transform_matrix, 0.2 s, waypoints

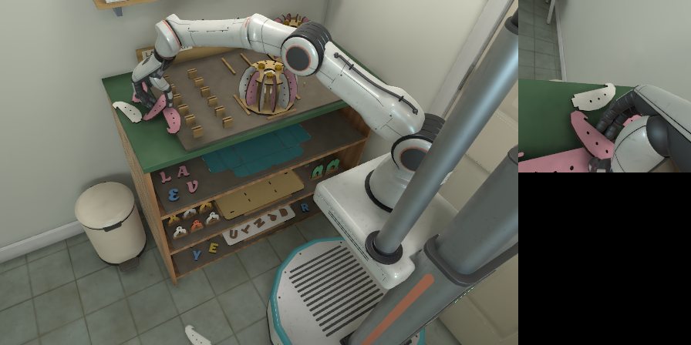R 756 437 893, -2 -21 -98, 69 71 -17, 44, tips 21 33 177, 34 100 178, 9 97 178, -14 57 94, -30 55 85. Base. Camera -261 678 1699, 54 -37 -75, -49 -87 7
matrix: -0.725 0.688 -0.025 0.756 0.677 0.706 -0.206 0.437 -0.124 -0.166 -0.978 0.893; gripper: 0.044; thumb: 0.021 0.033 0.177; index: 0.034 0.100 0.178; middle: 0.009 0.097 0.178; ring: -0.014 0.057 0.094; little: -0.030 0.055 0.085
base: 0.000 0.000 0.000

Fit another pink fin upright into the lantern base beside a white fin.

matrix: -0.725 0.688 -0.023 0.756 0.677 0.707 -0.204 0.437 -0.124 -0.164 -0.979 0.891; gripper: 0.029; thumb: 0.022 0.039 0.176; index: 0.034 0.096 0.178; middle: 0.009 0.094 0.177; ring: -0.014 0.058 0.092; little: -0.029 0.055 0.083
